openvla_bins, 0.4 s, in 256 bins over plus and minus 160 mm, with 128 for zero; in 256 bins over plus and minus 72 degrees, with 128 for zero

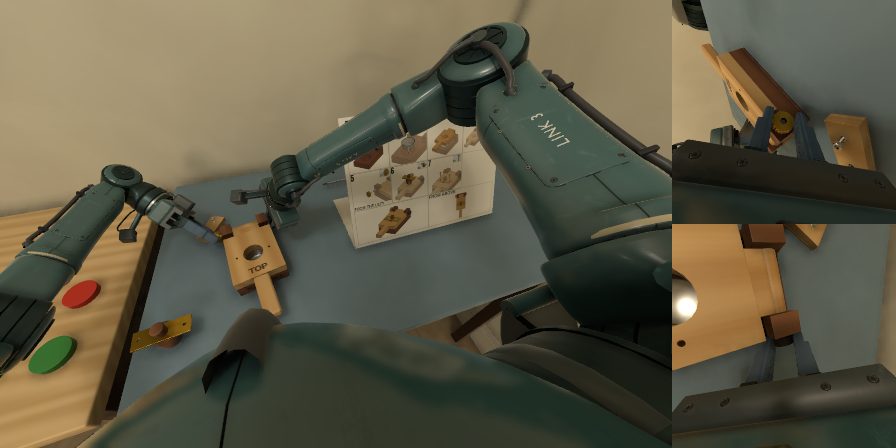R -164 -14 578, -40 34 85, -42 -89 16, 25. L -294 33 537, 76 57 31, -35 -5 93, 27. Base. Head -18 48. Camera 465, 0 -67 -74

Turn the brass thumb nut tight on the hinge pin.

127 127 128 107 137 121 35 129 129 127 176 109 145 48 128 128 128 128 128
